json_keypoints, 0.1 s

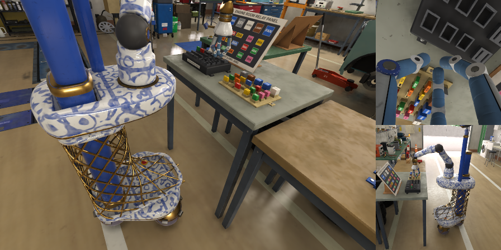R 507 48 959, 0 1 -100, 100 -1 0, 14, tips 0 -22 147, 9 5 147, -10 6 147. Base. Camera -145 -663 1254, 44 63 -63, 85 -53 7
{"arm": {"points": [507.3, 47.4, 1078.5, 490.1, 48.4, 958.6, 523.8, 48.2, 958.5], "thumb": [0.0, -22.3, 146.9], "index": [9.5, 5.4, 146.6], "middle": [-9.9, 5.6, 146.5]}, "base": [0.0, 0.0, 0.000]}

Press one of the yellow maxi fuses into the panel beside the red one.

{"arm": {"points": [497.2, 1.4, 1078.1, 479.7, 1.2, 958.2, 513.3, 1.1, 958.0], "thumb": [0.0, -22.4, 146.9], "index": [9.6, 5.3, 146.6], "middle": [-10.0, 5.5, 146.5]}, "base": [0.0, 0.1, 0.000]}
